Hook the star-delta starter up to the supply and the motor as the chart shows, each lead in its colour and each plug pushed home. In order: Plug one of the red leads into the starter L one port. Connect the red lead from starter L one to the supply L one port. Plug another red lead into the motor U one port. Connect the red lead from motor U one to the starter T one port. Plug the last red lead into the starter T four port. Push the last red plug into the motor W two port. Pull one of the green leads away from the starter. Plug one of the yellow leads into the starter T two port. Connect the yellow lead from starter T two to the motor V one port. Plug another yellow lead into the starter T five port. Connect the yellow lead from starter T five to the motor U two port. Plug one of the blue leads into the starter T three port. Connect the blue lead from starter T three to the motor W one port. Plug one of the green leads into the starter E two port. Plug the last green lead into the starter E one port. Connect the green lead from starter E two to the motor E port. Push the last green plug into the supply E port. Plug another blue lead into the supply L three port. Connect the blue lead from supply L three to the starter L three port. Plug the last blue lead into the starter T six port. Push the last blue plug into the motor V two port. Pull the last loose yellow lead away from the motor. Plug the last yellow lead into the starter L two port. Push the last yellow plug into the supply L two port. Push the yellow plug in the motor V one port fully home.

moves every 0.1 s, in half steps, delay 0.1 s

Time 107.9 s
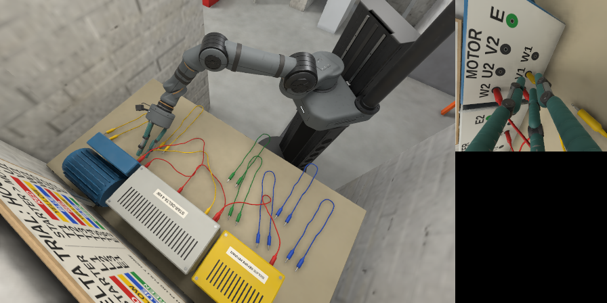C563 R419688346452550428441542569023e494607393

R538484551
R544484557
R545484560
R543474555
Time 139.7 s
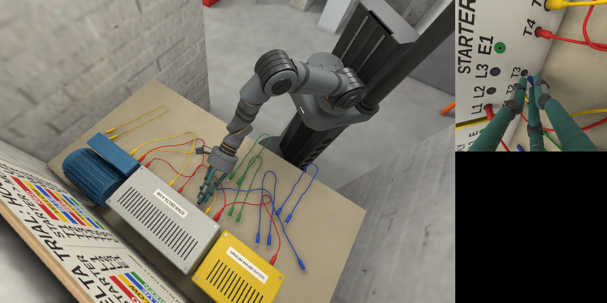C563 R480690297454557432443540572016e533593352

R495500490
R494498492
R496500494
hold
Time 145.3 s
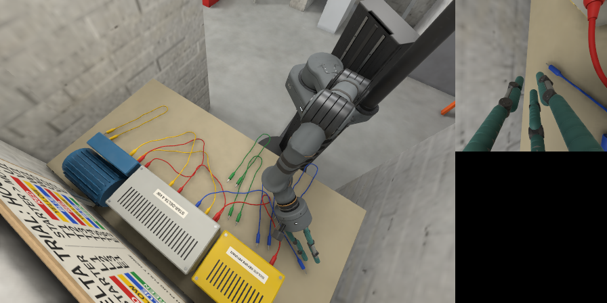C563 R573687248544557431412541477030e558592319

R499502502500500500500
hold
hold
hold
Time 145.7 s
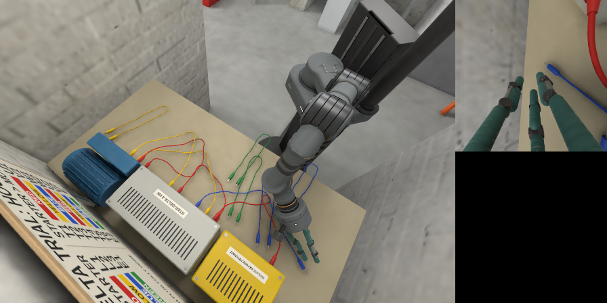C563 R573687248544557431412541477030e558592319

R490514492500504500500
R481530483500506500500
R478544478500508500500
R482552477499506502500
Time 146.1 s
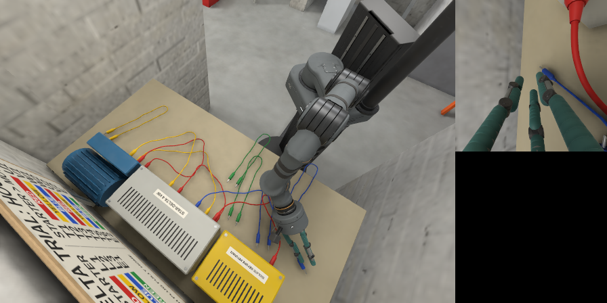C563 R570691246542557430411541480030e557595318

R491546482499504502500
R499534491500502500494
R501518496500502500500
R501508498
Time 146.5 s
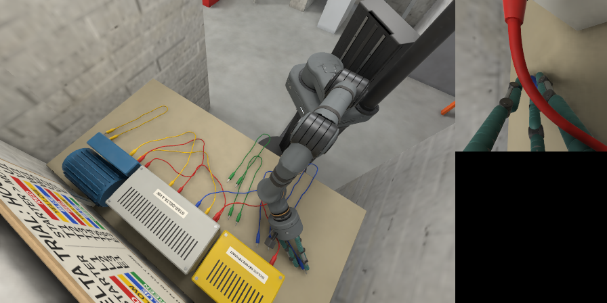C563 R569700243541557429411541481025e555604315

hold
hold
R503506499502500501490
R503506499502500501490
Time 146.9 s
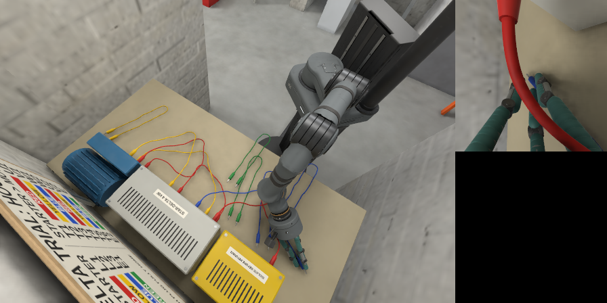C563 R569701243540557429410540482021e555605314

R503504499500500500479
hold
hold
hold
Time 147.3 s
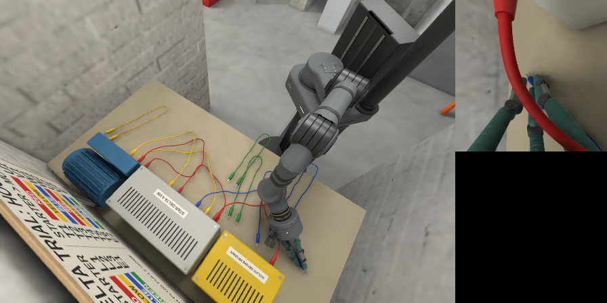C563 R569701243540557429410540482016e555605314

R502500501
R501490503
R498476506
R495462509
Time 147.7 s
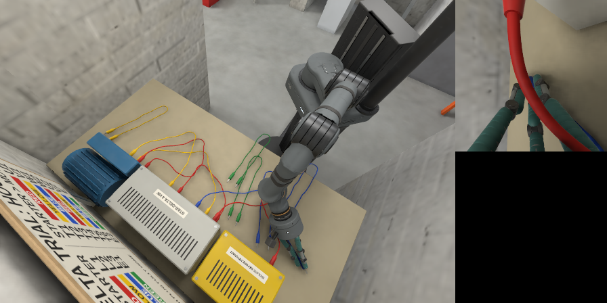C563 R569699243540557429410540482015e556603315

R494456511
R495462509
R497472508e507478515
R499486504e504492508
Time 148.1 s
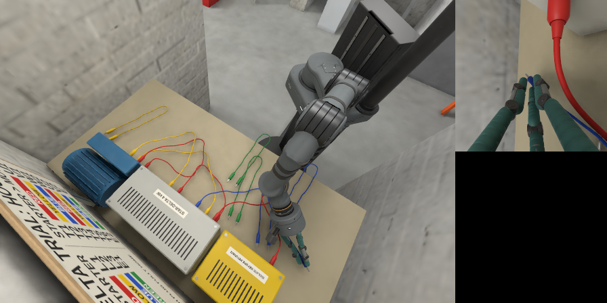C563 R568691245540558429410540482015e557596318

Re501498503
hold
hold
R500498500
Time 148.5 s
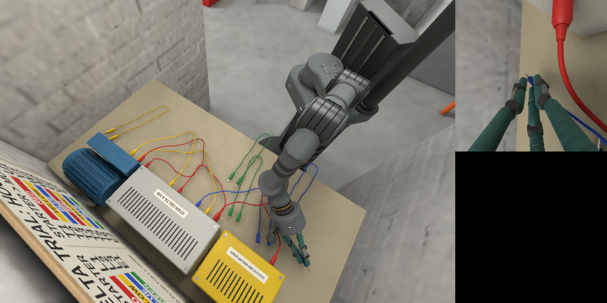C563 R568690245540557429410540482015e557596319

R500496500
R494484506500502500500
R487468513500504500500
R480446523500508500500
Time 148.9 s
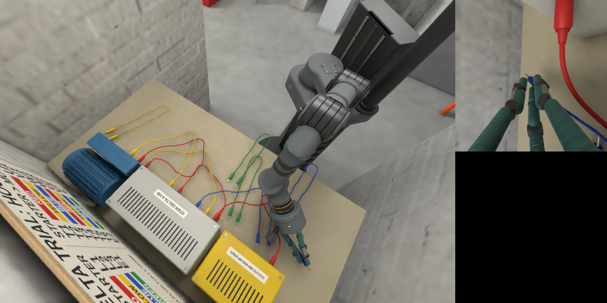C563 R567687246539557428410540483015e557594319

R473430529500510500500
R468418533501510498500
R464412536501510498500
R464408538500510500500
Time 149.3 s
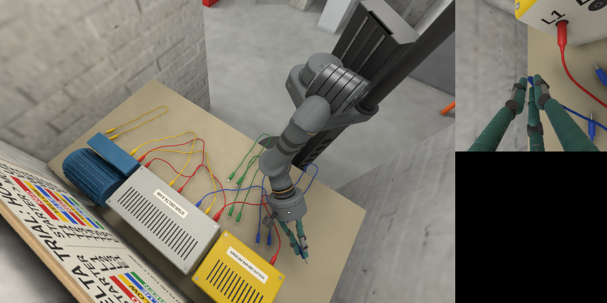C563 R560671253533558425409540491015e558581328

R464406538500512500500
R464408538501512498500
R459410539501512498500
R454414541501510498500
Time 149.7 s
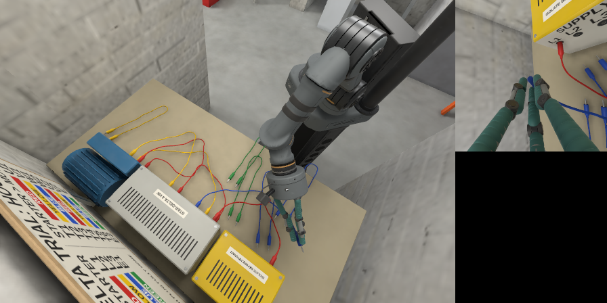C563 R551648263524558422408540501015e565562345

R451418545498512499500
R443424548498514499500
R440432551500512500500
R431440555500512500500
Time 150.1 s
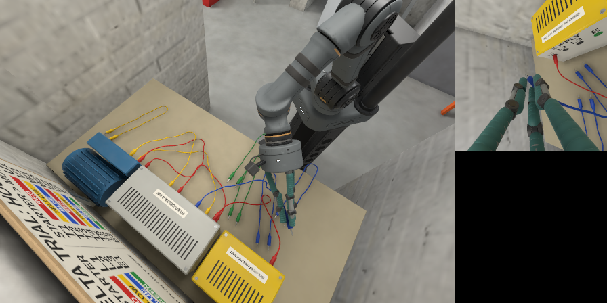C563 R541633272517557420409540509015e568556354

R423448558501514498500
R420460561499514497500e487496525
R417470563500514500500
R418482561500514500500
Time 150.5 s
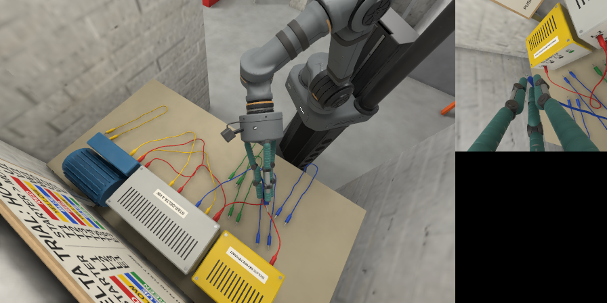C563 R524623285509557419410541518015e568554362

R414488561500514500500
R409494564500514500500
R411498563500512500500
R415502562500512500500
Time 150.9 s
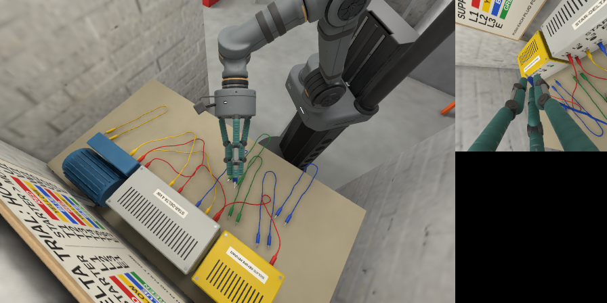C563 R503621301500558418413541529015e557555368

R413504563499514502500
R413508563499514502500
R415510562500514500500
R415514562500514500500
